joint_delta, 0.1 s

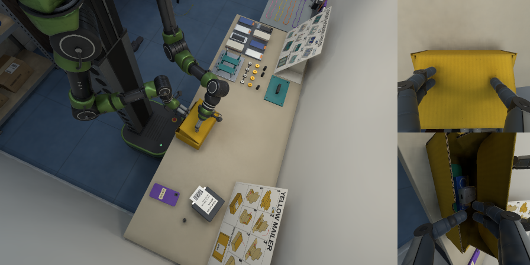R joints -42 -27 125 -8 -91 48, 362 -93 933, 77 -9 -64, 63 -8 77, 10, tips 0 -3 135, 12 24 146, -12 23 145. L joints -31 14 95 38 -92 116, 463 -93 970, 1 -1 -100, -22 -98 1, 100, tips 0 58 146, 12 -58 147, -12 -60 145. Torso joints 729. Base. Camera 538 -509 1887, -8 36 -93, 92 39 8

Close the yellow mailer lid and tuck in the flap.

R438471518487505563533t500472511i500506501m500506501 L492479497497516498499t500502499i500500500m500505502 T498 B500500500
